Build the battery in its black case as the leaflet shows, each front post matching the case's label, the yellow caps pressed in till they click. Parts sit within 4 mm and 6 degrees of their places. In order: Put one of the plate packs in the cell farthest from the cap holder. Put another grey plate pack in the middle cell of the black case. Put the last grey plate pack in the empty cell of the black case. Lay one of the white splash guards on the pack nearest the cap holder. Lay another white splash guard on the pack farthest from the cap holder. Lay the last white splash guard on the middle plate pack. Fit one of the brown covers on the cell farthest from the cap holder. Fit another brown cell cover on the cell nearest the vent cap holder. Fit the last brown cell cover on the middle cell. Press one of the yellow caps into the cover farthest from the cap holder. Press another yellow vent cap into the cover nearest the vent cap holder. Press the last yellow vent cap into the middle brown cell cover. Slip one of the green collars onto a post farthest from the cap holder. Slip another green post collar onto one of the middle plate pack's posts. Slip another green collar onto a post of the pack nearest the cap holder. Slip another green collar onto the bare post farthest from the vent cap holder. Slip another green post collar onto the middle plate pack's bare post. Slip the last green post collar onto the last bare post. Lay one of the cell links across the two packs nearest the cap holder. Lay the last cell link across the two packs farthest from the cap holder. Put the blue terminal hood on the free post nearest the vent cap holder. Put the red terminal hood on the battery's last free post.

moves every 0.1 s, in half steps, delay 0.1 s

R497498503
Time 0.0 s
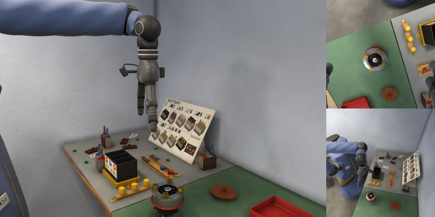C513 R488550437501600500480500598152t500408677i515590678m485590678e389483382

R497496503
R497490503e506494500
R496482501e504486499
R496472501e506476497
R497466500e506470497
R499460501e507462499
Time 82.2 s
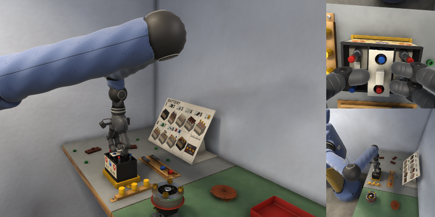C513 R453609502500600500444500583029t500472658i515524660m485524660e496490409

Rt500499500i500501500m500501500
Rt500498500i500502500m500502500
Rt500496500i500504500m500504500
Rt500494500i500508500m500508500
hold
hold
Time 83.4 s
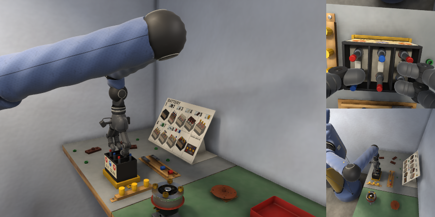C513 R453607502500600500444500583045t500466659i515534660m485532660e496490408

R497460500i500499500e494480489
R497472500
R496488501
R497498500
hold
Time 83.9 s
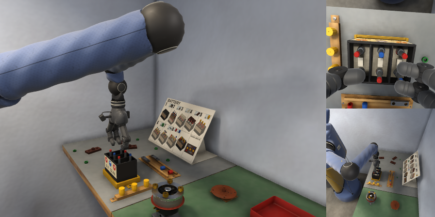C513 R453601502500600501444500583045t500466659i515533660m485532660e495486407

R497496500t500498500i500501500m500502500
R494492503e497492500
R490488510500498500500e491478508
R477490528500496500500e485466534
R460500550500494500500e486474563
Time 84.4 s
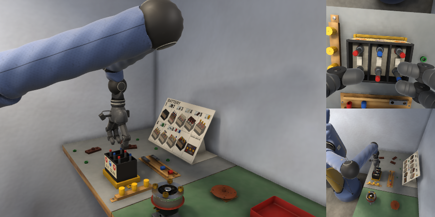C513 R452600503500600501443500582047t500464659i515534660m485534660e494483408

R444516577500494500500e486490600
R432532594500492500500e483506626
R427542602500490500500e478514635
R425544604501490499500e474522634
R424546602503492500500e469526628
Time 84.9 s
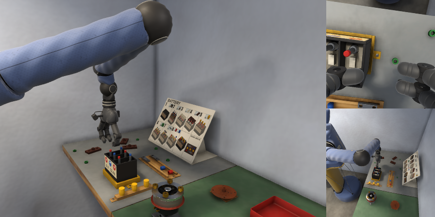C513 R436607525500600499437501578048t500464659i515534660m485534660e489480436

R424550599503492500500
R427550599503490500500
R427550602503490500500e453540618
R427552602501490501500e446540617
R427552599501492499500e446552611
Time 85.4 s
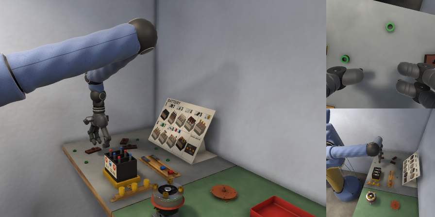C513 R417621552500600500431501573048t500464659i515534660m485534660e477487470

R431548595503492500500e452566597
R437542587503492500500e452556583
R454530564503494500500
R471518539503496500500
R486506517
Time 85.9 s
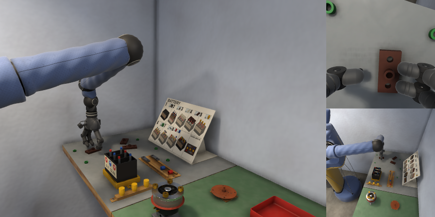C513 R402632573500600499427501568048t500464659i515534660m485534660e463499495

hold
hold
hold
R496508507t500504500i500495500m500496500
R494518511t500505500m500495500
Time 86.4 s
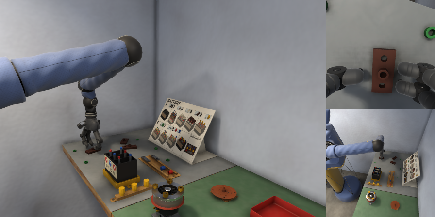C513 R401633574500600500426500568048t500464659i515534660m485534660e462500497

R494520508t500504500i500495500m500495500
R497514503t500506500i500495500m500495500
R499508499501498499500i500495500m500495500
Rt500504500i500495500m500495500
Rt500503500i500498500m500495500
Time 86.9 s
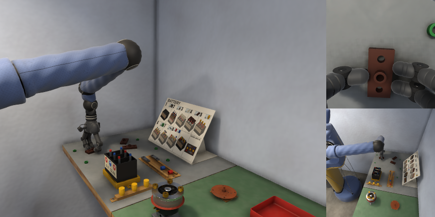C513 R401637576500600500426500567033t500472659i515526660m485527660e461503499

Rt500499499i500499499m500499499
Rt500501499i500498499m500499499
hold
R497496500t500503499i500497499m500498499
R497494500
R497488500t500503499i500497499
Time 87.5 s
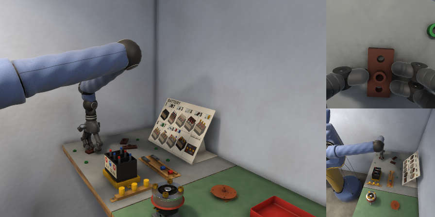C513 R401637576500600501426500567031t500471658i515525660m485525659e461503499

R497480500m500498500
R497474500t500503499
R497472500
R497480500e497488500
Re499496501
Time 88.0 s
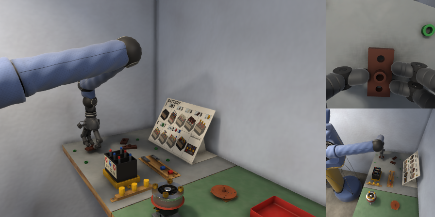C513 R401632576500600501426500567031t500472659i515525660m485525660e462501498

hold
hold
hold
hold
R504492487500502500500
R516484473500504500500
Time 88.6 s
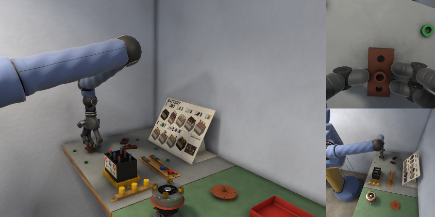C513 R401632576500600501426500567031t500472659i515525660m485525660e461500498

R535472447500506500500e537480450
R549462424500508500500e550470426
R561452407499508501500
R565448400499510501500
R568448400497510500500e559468389
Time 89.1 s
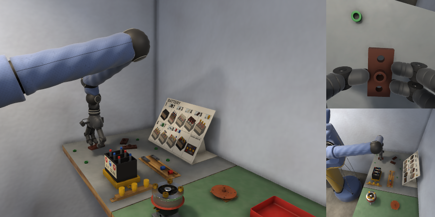C513 R411624561500600501430499571031t500472659i515525660m485525660e472494482

R568448400497512500500e552468388
R566448402497512500500e550472382
R566448399499510499500e545478375
R568450398499510499500e540480369
R568450400497510500500e534484369
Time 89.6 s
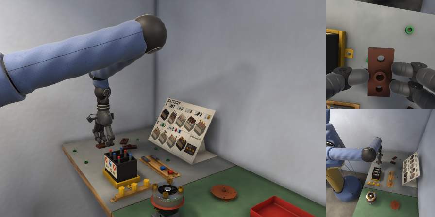C513 R430612535500600501437499578031t500472659i515525660m485525660e486486451

R563460407497510500500e527492379
R555472419497510500500e523498391
R539486443
R523496466499504499500
R509500486
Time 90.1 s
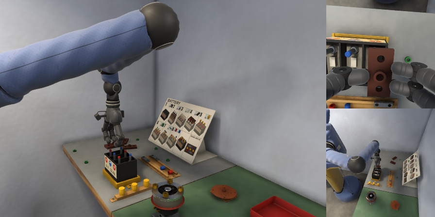C513 R445603513500600501443499582031t500472659i515525660m485525660e493483421

hold
hold
hold
R494498500
R496502501
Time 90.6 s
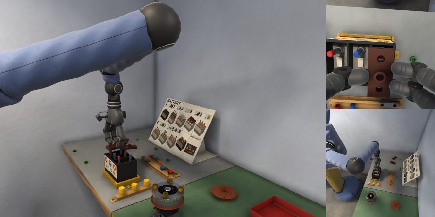C513 R447604511500600501444500583031t500472659i515525660m485525660e493484419

R496504501
R496504501
R497504500
R497506500
hold
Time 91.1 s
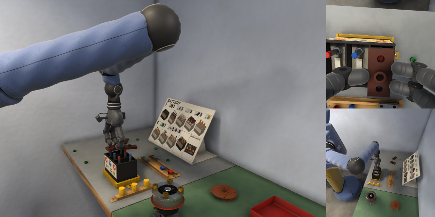C513 R447605511500600501444500583031t500472659i515525660m485525660e493485420

hold
hold
R496500501t500506497i500495499m500496498
R496504501t500509496i500493498m500493497
R496508501
R497510500i500492497
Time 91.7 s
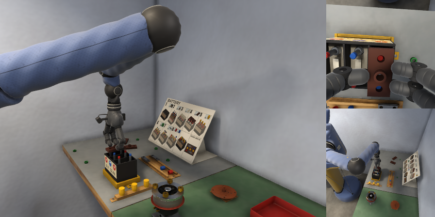C513 R446607511500600501444500583030t500472659i515525660m485525660e494486420

R497516500t500510495
R497520500
R497520500
R497512500
R497506500e500502500
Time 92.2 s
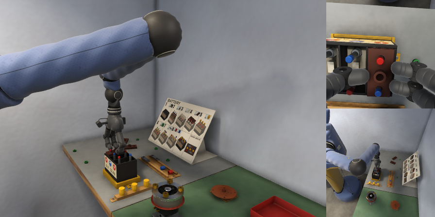C513 R446612511500600500444500583030t500472659i515524660m485525660e495489422

hold
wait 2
Rt500508496i500494498m500495498
Rt500503499i500498500m500498500
Rt500499500i500501500m500501500
Rt500498500i500502500m500502500
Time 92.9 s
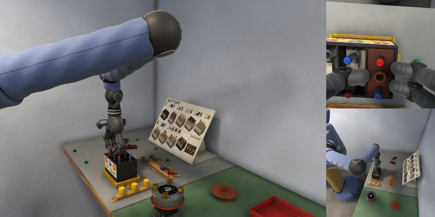C513 R447612511500600501444500583030t500472659i515524660m485525660e494488422

Rt500496500i500504500m500504500
Rt500495500i500506500m500505500
Rt500495500i500509500m500508500
Rt500497500i500508500m500508500
Rt500499500i500507500
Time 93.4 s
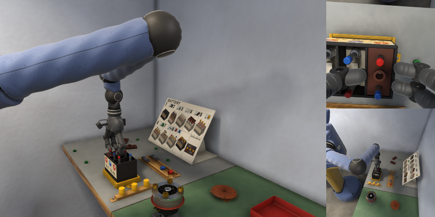C513 R446612511500600501444500583040t500467659i515530660m485529660e494488422

Ri500501500m500502500
R497494500i500498500m500499500
R497484500m500498500
R497474500
R497464500
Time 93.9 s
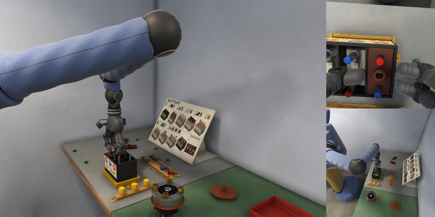C513 R447612511500600501444500583045t500466659i515533660m485534660e494488422

R497460500
R497472500
hold
hold
R497498500
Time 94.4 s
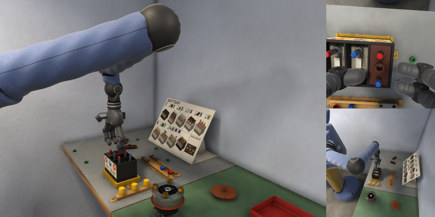C513 R446605511500600501444500583045t500466659i515533660m485533660e493485420

R497496500t500498500i500502500m500502500
R496490501
R496486510500496500500
R494486534500490500500
R495490561500484500500e487488555
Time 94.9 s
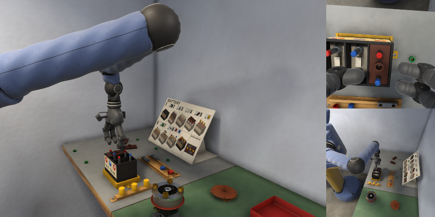C513 R446604512500600501443500582048t500464659i515534660m485535660e493484421

R492504592500476500500
R490518613500470500500
R490532622500468500500e473516616
R491538623501468499500e469516614
R490540622501468499500e465520613
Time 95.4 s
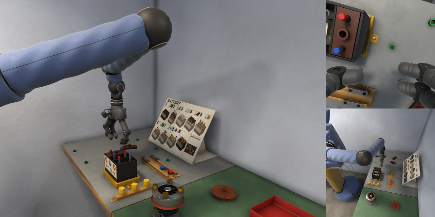C513 R445607536500600499427500568048t500464659i515534660m485535660e488483444

R490538622501468499500
R490540624503466500500
R491540626504466499500
R491542623503468497500e445532607
R490540622503468497500e436528607
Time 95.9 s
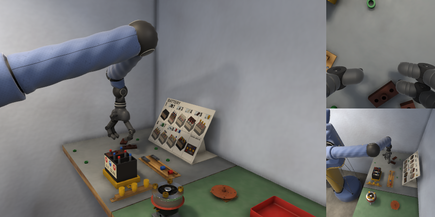C513 R443618568499600499410500543048t500464659i515534660m485535660e476490474

R490538624504466499500e432534605
R491540623503468500500e429540600
R491538614501470499500
R493532602503472497500
R493522576504480499500
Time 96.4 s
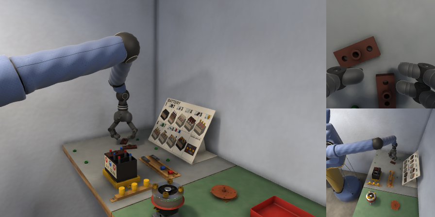C513 R441629600499600499401500516048t500464659i515534660m485535660e458497501

R498514547504488499500
R500506520
R497500506501498499500
R497496500
hold
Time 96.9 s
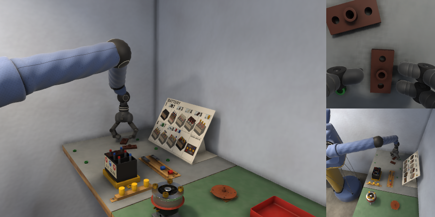C513 R440633612500600500400500506048t500464659i515534660m485535660e450502510

R497498500t500504500i500496500m500496500
R496508504t500505500i500495500m500495500
R494516506t500504500i500495500m500495500
R496520504500498500500t500506500i500495500m500495500
R496516501t500505500i500495500m500495500
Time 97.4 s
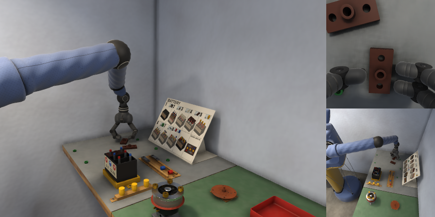C513 R440635613500600500400500505039t500468659i515530660m485530660e449504511

Ri500495500m500495500
R499500499t500503500i500495500m500495500
Rt500498500i500499500m500495500
Rt500500499m500500499
Rt500502498i500499499m500499499
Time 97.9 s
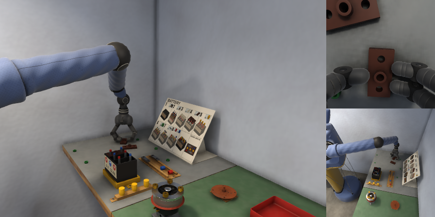C513 R440637613500600500400500505031t500472659i515525660m485525660e449505511

Rm500501499
Rt500504499i500497499m500498500
R496494499
R496486499t500503499
R497480500
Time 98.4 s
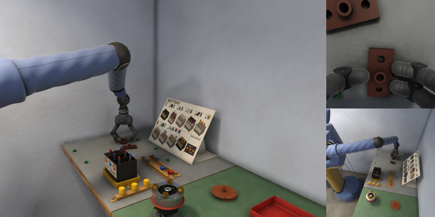C513 R440636613500600500400500505030t500472659i515525660m485525660e449505511

R497474500
R497472500
R497478500
hold
hold
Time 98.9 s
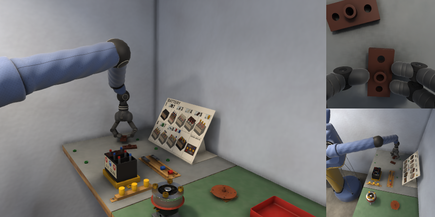C513 R440631613500600500400500505030t500472659i515525660m485525660e449502510

hold
R499492484500494500500
R503486466500484500500e516476479
R509476435500466500500e532456458
R514468408500452500500
R518460387500442500500
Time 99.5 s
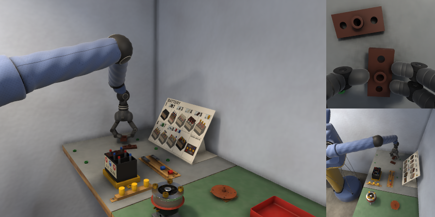C513 R441629606500600500400500492030t500472659i515525660m485525660e453496505

R519456379500436500500
R519458376499434501500e545430411
R517458374497432500500e538430410
R517456374497432500500e532432407
R519456376499434501500e530436404
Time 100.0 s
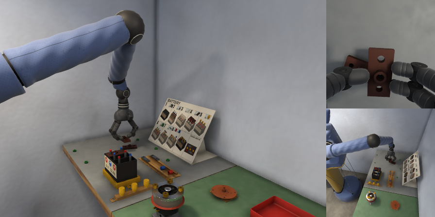C513 R446619575501600501420501440030t500472659i515525660m485525660e466477481

R520456374497434503500e525438400
R519458376496434501500e521444401
R519458376497434500500e518446396
R519456376499434501500e516450393
R519458376499434501500e513454390
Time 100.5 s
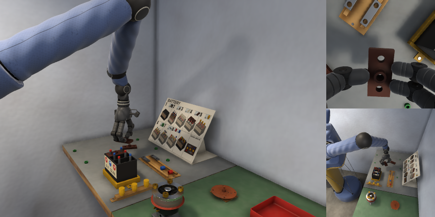C513 R452608540501600501474502404030t500472659i515525660m485525660e473457447

R519464373497432500500
R519474373497432500500
R519486373497432500500e521496381
R519498381497438500500e534524380
R517506397497446500500e540546389
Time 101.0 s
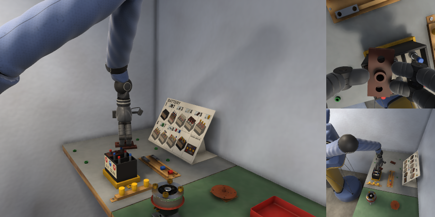C513 R457602510500600501528501404030t500472659i515525660m485525660e476451421

R511508428497460500500e538554416
R506506458497476500500e532552444
R499502482497490500500e520534475
hold
hold
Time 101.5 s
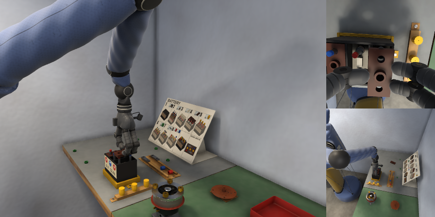C513 R460604493500600501557501418030t500472659i515525660m485525660e484462402

hold
R500500500e509516494
R501502501e516526493
R500504500e517532492
R497506500e516532493
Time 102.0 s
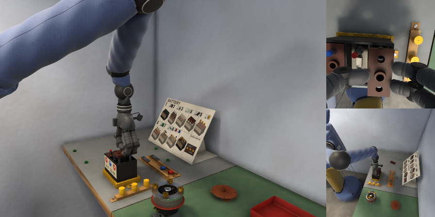C513 R460604493500600500556500417030t500472659i515525660m485525660e485464401

R496506501e516532493
R497504500e516530493
Re511522494
R497500500
hold
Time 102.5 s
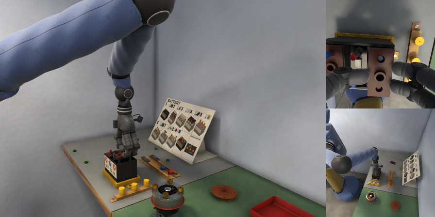C513 R461606493500600500556500417030t500472659i515525660m485525660e488470400

hold
R493500498t500504498i500496499m500496498e506514494
R493504498t500507497i500494498m500494497e510526493
R493506498500502500500t500508496i500492497m500492496e513532493
R494508500t500509496e514534495
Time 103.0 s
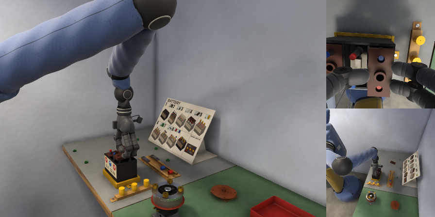C513 R460607493500600500556500417030t500472659i515525660m485525660e489472400

R496516499e516538499
R496522499e517540497
R496520499e516538496
R496514499e511534497
Re507524496
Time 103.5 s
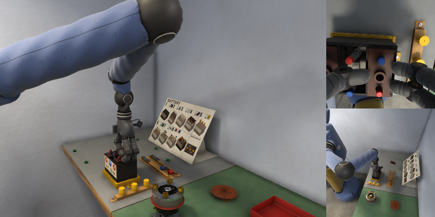C513 R460612493500600500556500417030t500472659i515525660m485525660e493480400

hold
hold
Rt500507497i500494498m500494498
Rt500502499i500498499m500498499e504512493
R497498500t500499500i500501500m500501500e507522493
R497498500t500498500i500502500m500502500e507520493
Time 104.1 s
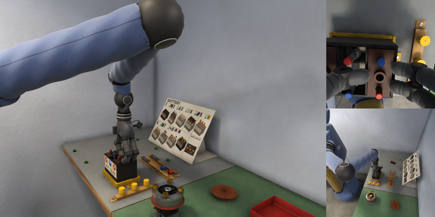C513 R460612493500600500556500417030t500472659i515525660m485525660e494483400

Rt500496500i500504500m500504500
Rt500494500i500506500m500506500
Ri500506500m500506500
Rt500496500
Rt500499500
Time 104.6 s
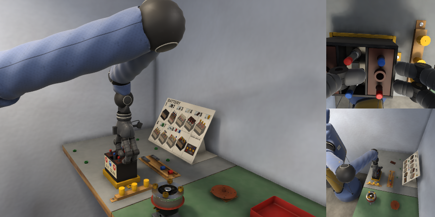C513 R460612493500600500556500417042t500466659i515531660m485531660e494485399

Re504514493
R497494500e506520492
R497486500e503510489
R497474500e499498490
R496464499
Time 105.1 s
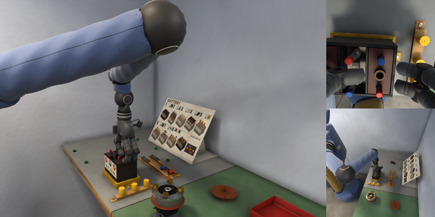C513 R460611493500600500556500417044t500465659i515532660m485532660e495486398

R496460499
R497472500
hold
hold
hold
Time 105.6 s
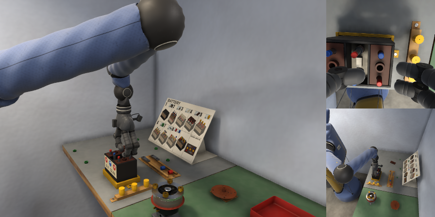C513 R460605493500600500556500417044t500465659i515532660m485532660e494484396

R496492504t500499500i500503500m500502500
R496484510
R494480531501502499500i500502500m500502500
R492482558500506497500t500499500
R490490590499510499500e493482590
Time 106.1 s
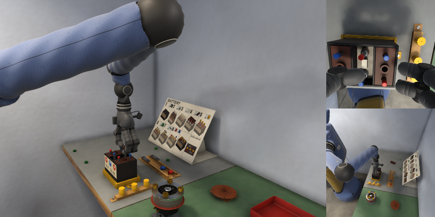C513 R459602497500600501555501416047t500465659i515535660m485534660e494482399

R490500613500512500500e489486612
R489510623500512500500
R487518621501512499500
R489528620501514499500
R489538617503514500500e482528613
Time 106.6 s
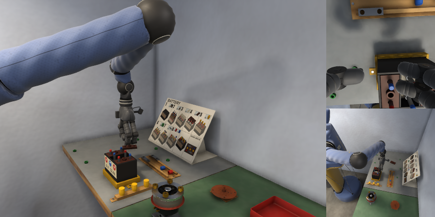C513 R457605527500600499545499411048t500464659i515535660m485534660e490479428

R489548617503512500500e479534613
R489550617503512497500e476538610
R490550616503512497500e472544609
R489552617503512497500e467548607
R489552614503512500500e465552601
